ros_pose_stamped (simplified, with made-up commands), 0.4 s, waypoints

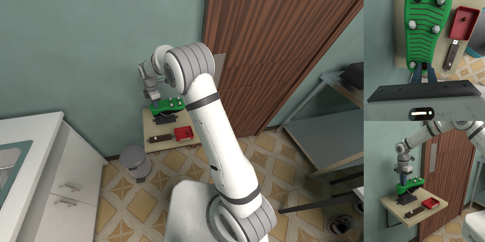R 540 397 158, 0 -1 -100, -82 -58 1, 13. Camera -2 161 749, 60 9 -79, 15 -99 0
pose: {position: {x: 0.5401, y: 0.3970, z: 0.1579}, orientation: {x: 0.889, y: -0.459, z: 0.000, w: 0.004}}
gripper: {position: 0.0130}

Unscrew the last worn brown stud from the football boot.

pose: {position: {x: 0.5402, y: 0.3971, z: 0.1586}, orientation: {x: 1.000, y: -0.031, z: -0.002, w: 0.005}}
gripper: {position: 0.0070}
